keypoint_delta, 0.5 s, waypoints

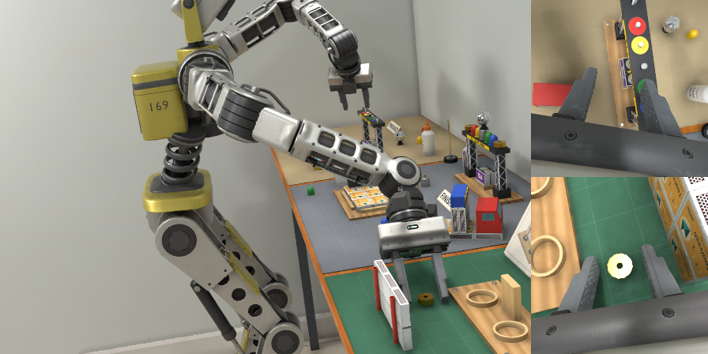R 183 525 986, 1 73 -68, -100 0 -1, 47. L 197 379 1838, 14 86 50, 97 0 -26, 48. Base. Camera 542, -4 29 96, 99 14 0

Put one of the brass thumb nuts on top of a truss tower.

R500500500 L402548465539500433577499498 B500500500
